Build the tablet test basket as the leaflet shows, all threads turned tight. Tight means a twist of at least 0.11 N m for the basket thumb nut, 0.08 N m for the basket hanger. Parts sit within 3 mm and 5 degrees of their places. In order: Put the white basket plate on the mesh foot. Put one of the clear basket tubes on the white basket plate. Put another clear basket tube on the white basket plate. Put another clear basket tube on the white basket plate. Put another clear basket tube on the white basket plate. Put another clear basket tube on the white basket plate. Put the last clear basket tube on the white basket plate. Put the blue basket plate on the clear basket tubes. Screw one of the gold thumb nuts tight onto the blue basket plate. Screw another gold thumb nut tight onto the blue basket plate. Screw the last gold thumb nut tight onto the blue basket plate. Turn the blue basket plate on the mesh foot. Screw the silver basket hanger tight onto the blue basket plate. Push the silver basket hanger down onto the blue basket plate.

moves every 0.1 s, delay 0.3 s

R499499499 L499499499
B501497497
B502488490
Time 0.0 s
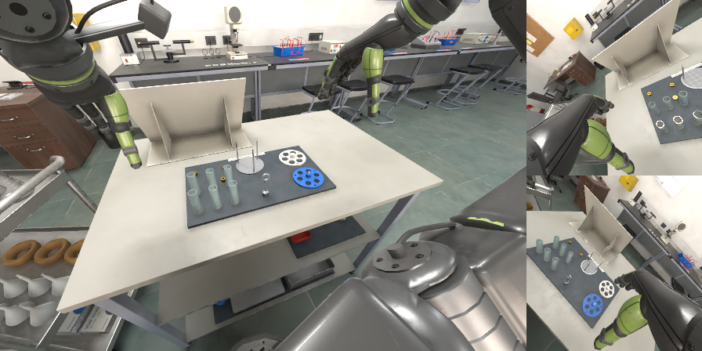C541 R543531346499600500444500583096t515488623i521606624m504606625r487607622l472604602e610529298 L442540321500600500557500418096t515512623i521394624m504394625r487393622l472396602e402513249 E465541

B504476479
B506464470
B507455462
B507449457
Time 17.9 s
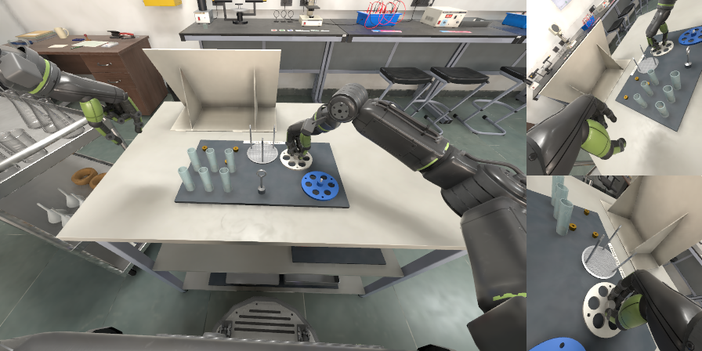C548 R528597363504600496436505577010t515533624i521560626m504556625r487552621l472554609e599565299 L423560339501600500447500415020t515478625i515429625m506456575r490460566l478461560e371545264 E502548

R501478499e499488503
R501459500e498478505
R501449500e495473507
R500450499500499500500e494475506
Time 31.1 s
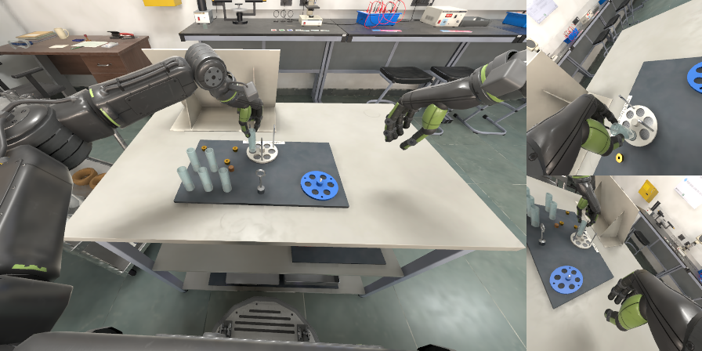C548 R574560333500600500453500588016t515531624i522562625m504562625r487562621l472565609e629551263 L491579369500600500437500423009t515470624i515436625m507455563r490457556l478458551e413544310 E502548

L499500499
L499500499
hold
L499502499
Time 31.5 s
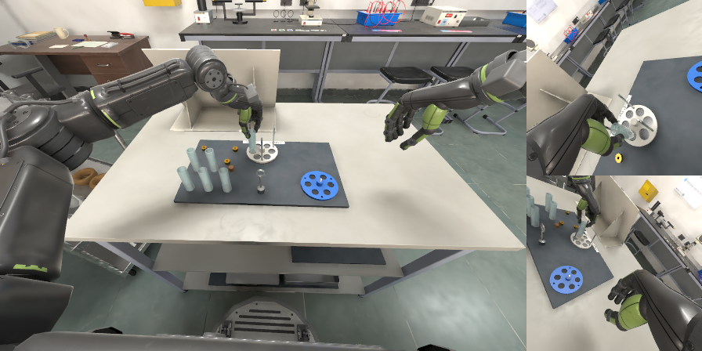C548 R574560332500600500453500588016t515531624i522562625m504562625r487562621l472565609e629551262 L491579369500600500437500423009t515470624i515436625m507455563r490457556l478458551e413545310 E502548

L499503499
L499502499
hold
hold
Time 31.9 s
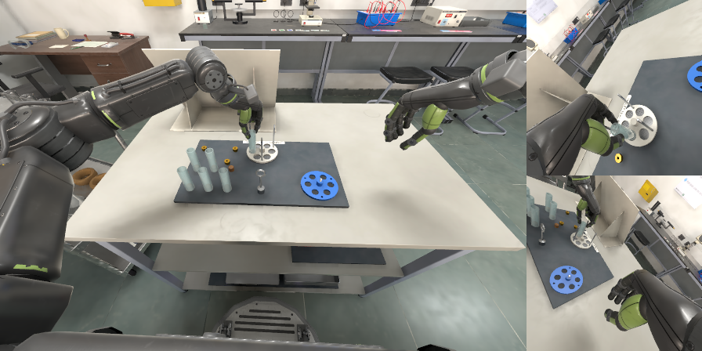C548 R574560333500600500453500588016t515531624i522562625m504562625r487562621l472565609e629551263 L491580369500600500437500423009t515470624i515436625m507455563r490457556l478458551e413545310 E502548

Lt500492498i501508498
Lt500497499i500503499
Lt500501500i500499500
Lt500503500i500497500
Lt500505500i500496500
Lt500504500
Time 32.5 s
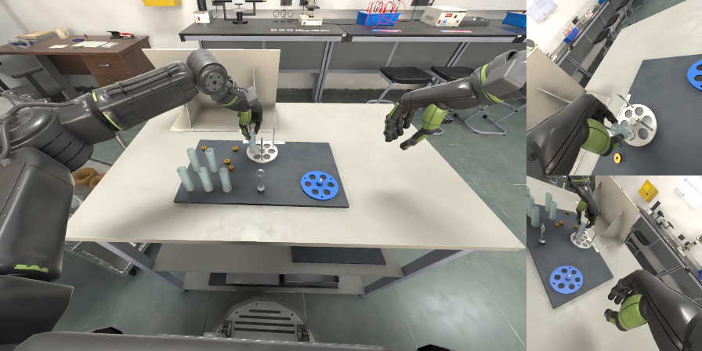C548 R574560332500600500453500588016t515531624i522562625m504562625r487562621l472565609e629551262 L491581369500600500437500423009t515470624i515436625m507455563r490457556l478458551e413546310 E502548

Lt500503500m500501504r500502502l500501501
Li500499500m500502507r500502506l501502505
Li500499500m500502508r500501505l500501504
Lm500500506r500501503l500501503
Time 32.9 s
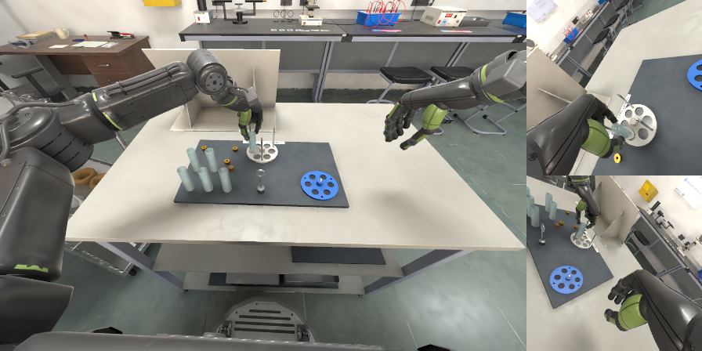C548 R574560332500600500453500588016t515531624i522562625m504562625r487562621l472565609e629551262 L491581369500600500437500423016t515475624i515432625m507455563r490457556l478458551e412545310 E502548

L499498499m500499504r500500502l500500502
L499492499m500500502r500500502
L499483499m500500502r500500502l501500502
L499472500r500500502
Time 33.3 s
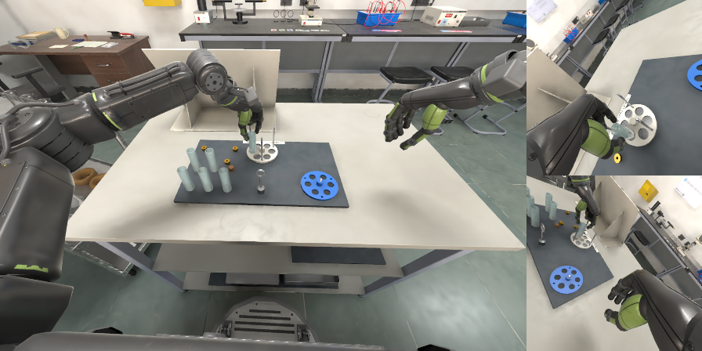C548 R574560333500600500453500588016t515531624i522562625m504562625r487562621l472565609e629551262 L491581369500600500437500423017t515476624i515430625m507457571r490459561l478460555e413545310 E502548

L497466498500498500500t500502500i500499500r500500502l500500502
L487477491500487500500r500500502l500500502
L476491484500474500500i500499500r500500502e481485488
L469499481500468500500
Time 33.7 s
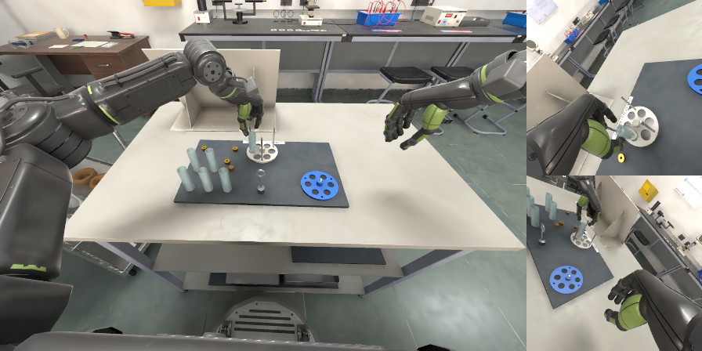C548 R574560332500600500453500588016t515531624i522562625m504562625r487562621l472565609e629551262 L491574369500600500437500423017t515476624i515430625m507457573r490460563l479460557e413543310 E502548

L469500480500467500500
L470501481500466500500
L471501481500466500500
L470501481500466501500
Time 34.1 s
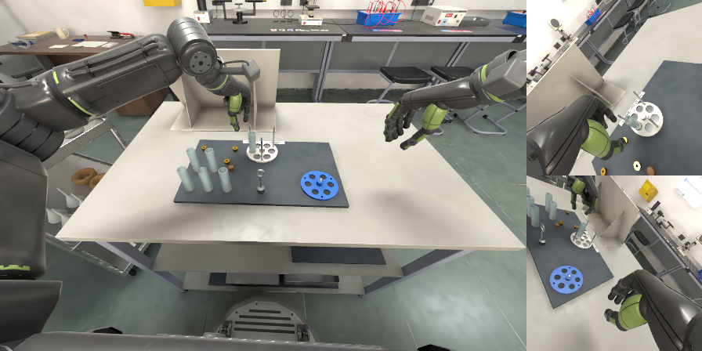C548 R574560332500600500453500588016t515531624i522562625m504562625r487562621l472565609e629551263 L483569364500600500464500407019t515478624i515429625m507457574r490460566l478460559e407536306 E502548

L471501481499467501500
L474507483499472500500e497496497
L479512486499478500500
L488509492500487501500
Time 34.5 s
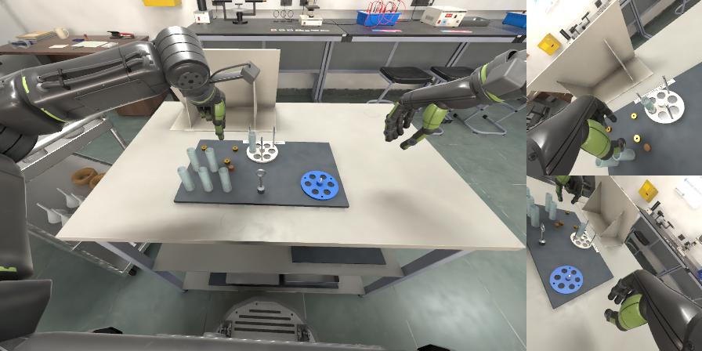C548 R575560333500600500453500588016t515531624i522562625m504562625r487562621l472565609e629551263 L471569356500600501513501401019t515478624i515429625m507457574r490460566l478460559e403534303 E502548

hold
hold
hold
hold
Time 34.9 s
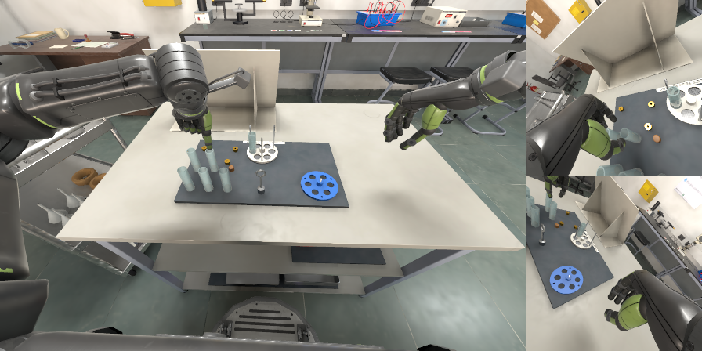C548 R575560333500600500453500588016t515531624i522562625m504562625r487562621l472565609e629551263 L462573351500600501544501410019t515478624i515429625m507457574r490460566l478460559e401534302 E502548

hold
L499507498
L500516498
L500520497
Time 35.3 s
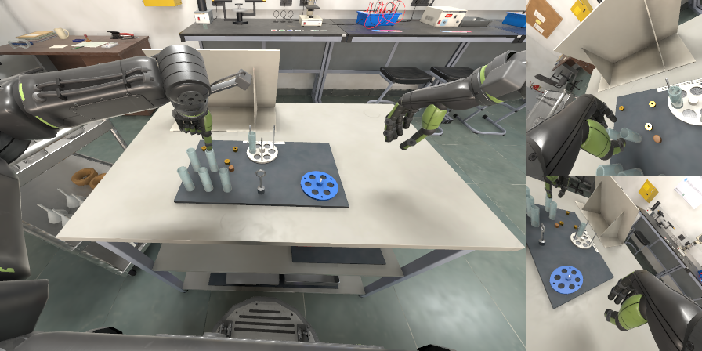C548 R575560333500600500453500588016t515531624i522562625m504562625r487562621l472565609e629551263 L462574351500600501545501411019t515478624i515429625m507457574r490460566l478460559e402534302 E502548

L500518497t500495500i500504500
L500511498
Lt500495500i500504500
Lt500495500i500505500
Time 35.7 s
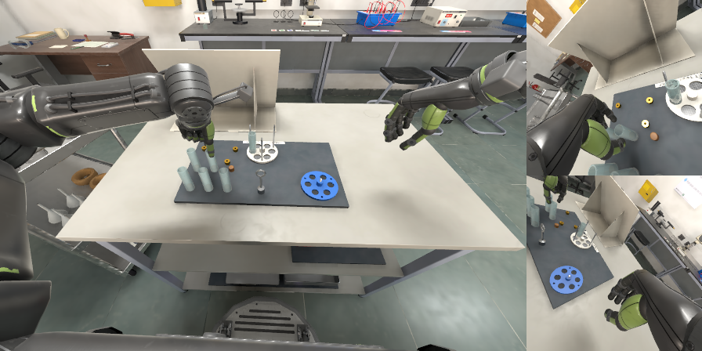C548 R575560333500600500453500588016t515531624i522562625m504562625r487562621l472565609e629551263 L462580350499600501545501410019t515478624i515429625m507457574r490460566l478460559e401537303 E502548

Lt500496500
Lt500496500i500505500
Lt500497499i500503499
L499499499t500493498i501507498m500500498r500500498l500500499
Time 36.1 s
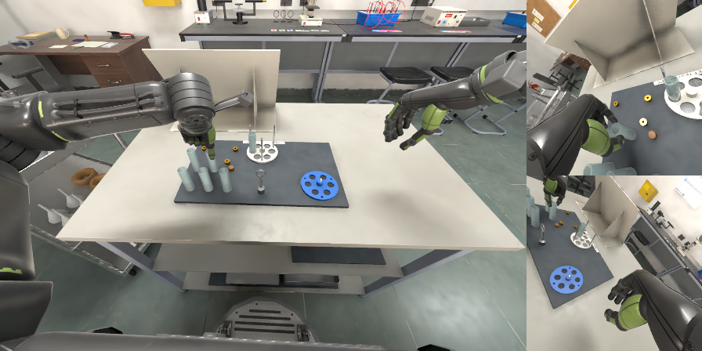C548 R575560333500600500453500588016t515531624i522562625m504562625r487562621l472565609e629551263 L463582350499600501545501410011t515471625i515434625m507457574r490460566l478460559e401538303 E502548

Lt501489496i502511496m500500497r500500497l501500497
Lm500500497
Lt501489497i502511497m500500497r500500497
Lm500500497r500500497l500500498
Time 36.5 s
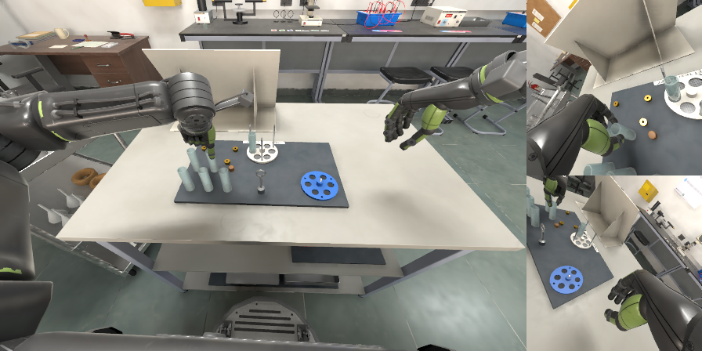C548 R575560333500600500453500588016t515531624i522562625m504562625r487562621l472565609e629551263 L463582350499600501545501410009t515470624i515436625m507457573r490460565l478460559e401538303 E502548

Lm500500497l500500498
Li501511497m500500497r499500497l500500498
Lm500500497l500499498
L499495499m500500497r500499497l500499498
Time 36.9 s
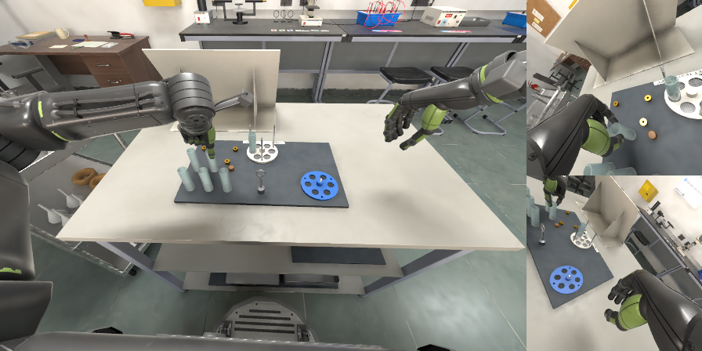C548 R575560333500600500453500588016t515531624i522562625m504562625r487562621l472565609e629551263 L463582350499600501545501410008t515470624i516436625m507456569r491460561l479460555e401538303 E502548

L499477499
L499457500m500499498r500499498l500499498e502478496
L500446500e505471495
L501447500e509466494
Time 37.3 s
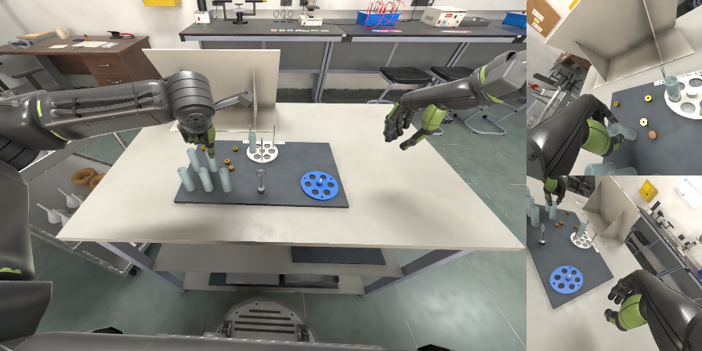C548 R575560333500600500453500588016t515531624i522562625m504562625r487562621l472565609e629551263 L462581350499600500545501410008t515470624i515436625m507456565r490459558l478459553e401538303 E502548

L509458506m500499499r500499499e515471499
L519471515e525480507
L530486524e535490515
L537496529e542495518
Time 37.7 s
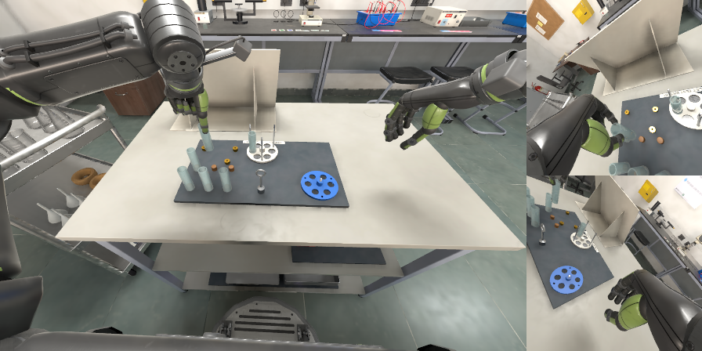C548 R575560333500600500453500588016t515531624i522562625m504562625r487562621l472565609e629551263 L463559351500600501545501411009t515470624i515436625m507455564r490459557l478458551e403526301 E502548

L541500531500500500500
L542499532
L541500531
L538501529
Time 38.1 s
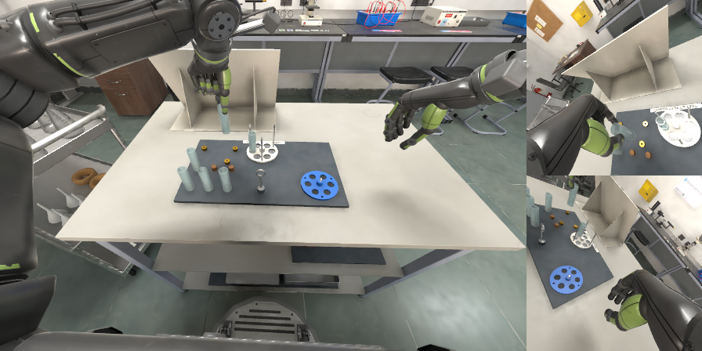C548 R575560333500600500453500588016t515531624i522562625m504562625r487562621l472565609e629551263 L477554361500600500545500410009t515470624i515436625m507455563r490458556l478458551e417520306 E502548

L525502520
L511506509
L501520502
R498498499500500500500 L499535500e494515505
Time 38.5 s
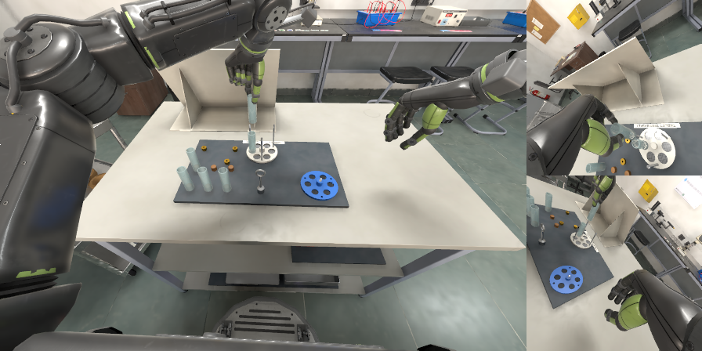C548 R574560332500600500453500588016t515531624i522562625m504562625r487562621l472565609e629551263 L494554374499600499544500410009t515470624i515436625m507455563r490458556l478458551e439521312 E502548

R499499499 L498542499e493518506
L499541499e493520505
L499533498500500499500e496522506
L499523498e498515504
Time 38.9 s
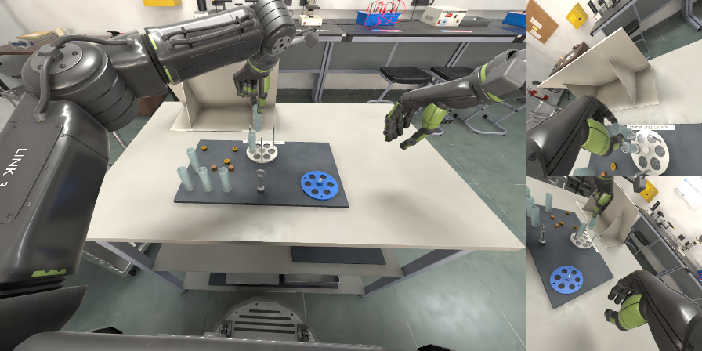C548 R574560333500600500453500588016t515531624i522562625m504562625r487562621l472565609e629551263 L496565376499600500545500410009t515470624i515436625m507455563r490458556l478458551e442526313 E502548

L499511499e500508502
hold
hold
hold
